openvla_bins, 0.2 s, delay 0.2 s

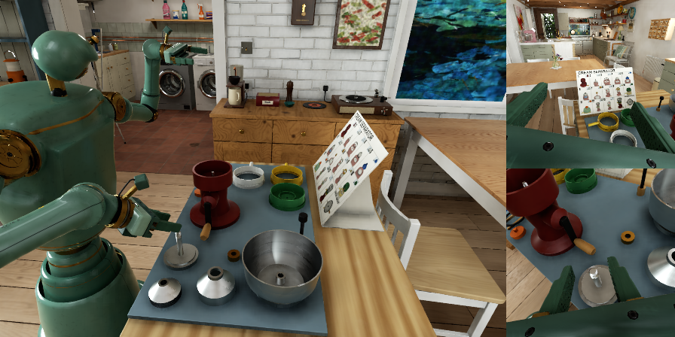R -204 132 733, 58 29 76, 68 34 -65, 45. L -222 -450 1197, 94 22 -25, -33 61 -72, 110. Base. Camera 593, 1 -89 -45

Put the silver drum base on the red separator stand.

128 129 128 128 128 128 104 128 128 128 128 128 128 255 128 128 128
